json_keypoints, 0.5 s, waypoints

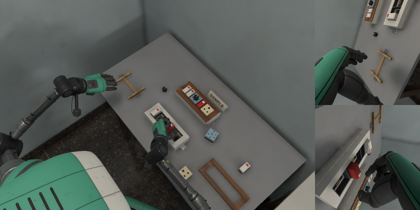R 495 -68 93, 65 -43 -62, 49 87 -9, 20, tips 15 22 124, 15 71 125, 7 43 73, -10 41 63, -22 39 57. L 518 264 179, 34 25 -91, -59 81 0, 96, tips 15 12 123, 21 -106 124, 4 -106 125, -13 -107 122, -28 -104 102. Base. Camera 71 -231 1169, 42 21 -88, 38 -92 -5
{"right": {"points": [417.0, -16.5, 167.6, 485.2, -85.9, 94.6, 505.0, -51.0, 91.0], "thumb": [14.8, 22.2, 124.0], "index": [15.0, 71.4, 125.4], "middle": [6.7, 43.4, 73.5], "ring": [-9.7, 40.7, 62.7], "little": [-21.6, 39.5, 56.7]}, "left": {"points": [477.0, 234.9, 288.3, 483.6, 311.2, 179.2, 552.2, 217.6, 179.6], "thumb": [15.1, 12.0, 123.1], "index": [21.1, -105.7, 124.2], "middle": [4.0, -106.2, 125.3], "ring": [-12.6, -106.9, 121.5], "little": [-28.1, -104.4, 102.2]}, "base": [0.0, 0.0, 0.000]}

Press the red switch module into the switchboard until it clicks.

{"right": {"points": [414.3, -20.2, 145.3, 481.3, -91.8, 73.2, 501.2, -56.6, 68.2], "thumb": [15.0, 22.0, 124.0], "index": [14.9, 70.9, 125.7], "middle": [6.6, 44.0, 74.4], "ring": [-9.7, 40.7, 64.6], "little": [-21.7, 39.5, 59.1]}, "left": {"points": [476.8, 234.7, 288.4, 483.4, 311.0, 179.3, 552.0, 217.4, 179.7]}}
